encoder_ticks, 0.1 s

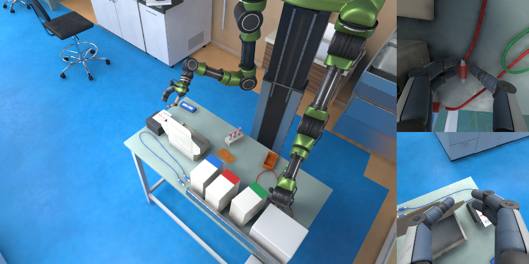R joints 54 -13 129 48 -87 60, 415 -496 1167, 57 -48 -66, -56 -82 12, 30, tips 0 -24 145, 12 23 146, -12 23 146. L joints 2 27 42 -12 -104 -14, 534 263 879, 5 3 -100, -97 23 -4, 23, tips 0 21 145, 12 -20 147, -12 -19 147. Torso joints 841. Base. Camera 1249 206 2206, -55 -33 -77, -51 86 0
2662,1903,3512,2590,1060,2728,30,0,-24,145,12,23,146,-12,23,146,2074,2355,2523,1917,860,1886,23,0,21,145,12,-20,147,-12,-19,147,841,0,0,2048

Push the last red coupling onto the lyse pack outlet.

2661,1903,3512,2589,1060,2729,30,0,-24,145,12,23,147,-12,23,147,2073,2370,2479,1919,888,1892,14,0,16,145,12,-15,147,-12,-14,147,841,0,0,2048
